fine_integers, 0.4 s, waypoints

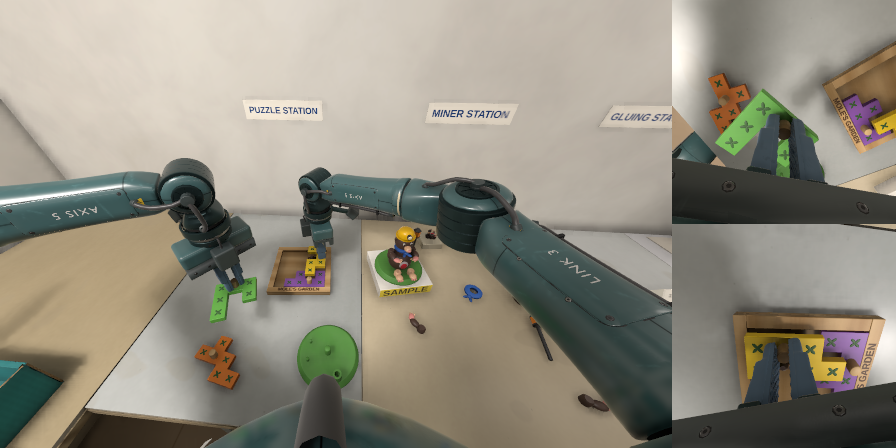R 556 17 48, 1 -1 -100, -98 -21 0, 11. L 400 182 133, 1 -1 -100, 67 -74 1, 12. Base. Camera 116 -4 489, 79 -4 -62, -5 -100 0
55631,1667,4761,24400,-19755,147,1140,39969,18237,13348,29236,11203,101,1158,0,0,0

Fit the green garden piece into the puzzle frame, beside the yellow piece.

55712,1690,4099,24409,-19771,166,0,39944,18257,13358,29237,11202,100,0,-2,-24,-1
